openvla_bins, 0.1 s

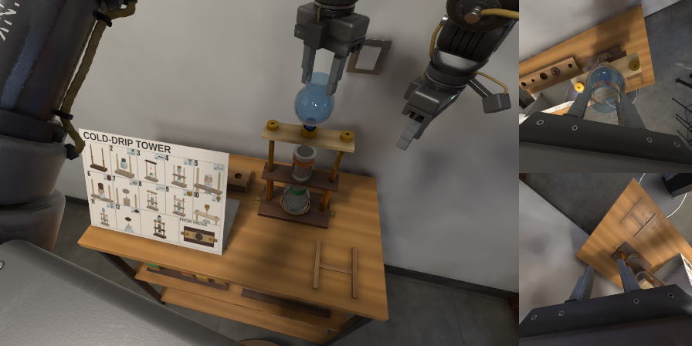R 313 -73 516, 0 65 76, -77 49 -42, 42. L 115 -176 483, 0 65 76, 67 56 -48, 50. Base. Head 21 49. Camera 692, 0 -65 -76

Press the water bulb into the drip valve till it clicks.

128 128 128 128 128 128 98 128 131 130 128 128 128 92 128 128 128 128 128
